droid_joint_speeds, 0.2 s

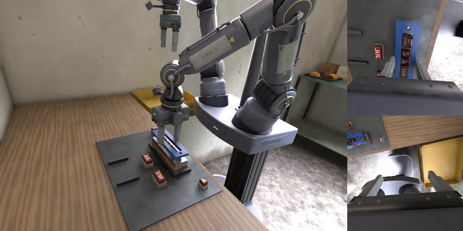R joints -31 5 1 92 -17 93 33, 351 -134 1203, 0 0 -100, 0 -100 0, 110. L joints 0 33 11 103 -33 53 -52, 457 166 941, 0 0 -100, -99 -11 0, 47. Torso joints 536. Camera 690 661 1295, -40 -81 -43, -91 41 7

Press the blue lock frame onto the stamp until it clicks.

[0.00, 0.00, 0.00, 0.00, 0.00, 0.00, 0.00, 0.00, 0.00, 0.01, -0.01, 0.03, -0.01, -0.04, 0.01, 0.67, 0.000]
